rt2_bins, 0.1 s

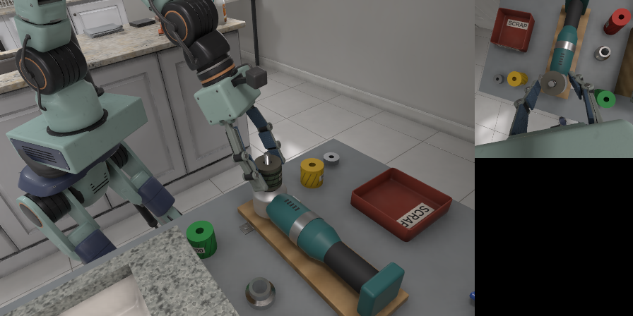R 552 -17 122, 40 -1 -92, -4 -100 -1, 71. Base. Camera 742 -441 476, -42 71 -57, 89 44 -11

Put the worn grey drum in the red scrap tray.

0 128 128 127 128 128 128 199 128 128 128
